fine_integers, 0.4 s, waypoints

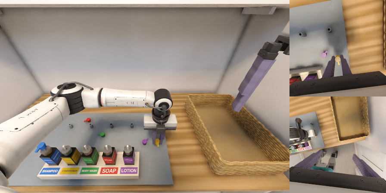R 405 -173 392, 0 0 -100, 0 -100 0, 128. L 458 76 61, 1 0 -100, 33 -94 0, 22. Base. Head 20 37. Camera 152 29 562, 75 27 -60, 34 -94 0
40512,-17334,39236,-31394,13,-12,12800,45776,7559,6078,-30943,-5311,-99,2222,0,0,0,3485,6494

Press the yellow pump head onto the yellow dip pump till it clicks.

40494,-17305,39248,-31398,13,-15,12800,39301,17743,17166,-31062,-4764,3,1328,-1,0,2,3478,6495
